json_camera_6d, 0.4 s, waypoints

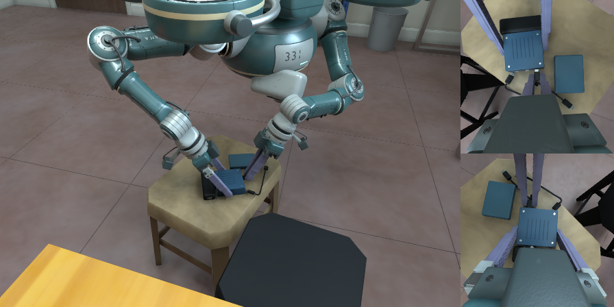R -14 76 895, 49 62 61, 16 62 -76, 77. L 52 58 923, -47 73 50, -15 -62 77, 11. Camera 940, 0 -78 -63
{"right": {"position": [-0.014, 0.076, 0.895], "rotation": [0.857, -0.474, -0.203, 0.164, 0.623, -0.765], "gripper": 0.077}, "left": {"position": [0.052, 0.058, 0.923], "rotation": [-0.872, -0.283, -0.400, -0.152, -0.620, 0.770], "gripper": 0.011}}

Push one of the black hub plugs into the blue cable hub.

{"right": {"position": [-0.011, 0.076, 0.896], "rotation": [0.856, -0.465, -0.224, 0.138, 0.624, -0.769], "gripper": 0.068}, "left": {"position": [0.048, 0.059, 0.922], "rotation": [-0.875, -0.288, -0.390, -0.135, -0.627, 0.767], "gripper": 0.002}}
